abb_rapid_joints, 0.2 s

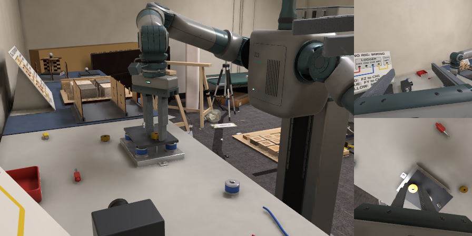R joints 110 -4 -106 77 -67 79 45, 591 136 72, 0 0 -100, 50 -86 0, 37. L joints 12 59 56 112 -80 78 -3, 482 569 353, 90 -42 -7, -41 -90 15, 128. Torso joints 555. Base. Camera 842 933 371, -35 -89 -29, -93 37 -1
T_ROB_R: MoveAbsJ [109.7,-3.5,-105.9,76.7,-66.5,78.6,45.0], vmax, fine, tool0;
T_ROB_R: g_MoveTo 37.2;
T_ROB_L: MoveAbsJ [11.7,59.1,56.4,112.4,-80.0,78.4,-3.3], vmax, fine, tool0;
T_ROB_L: g_MoveTo 128.0;
Set_torso [555.3];
Set_base [0.0,0.0,0.0];

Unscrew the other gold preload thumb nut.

T_ROB_R: MoveAbsJ [112.3,-4.4,-109.7,76.7,-62.6,75.6,79.0], vmax, fine, tool0;
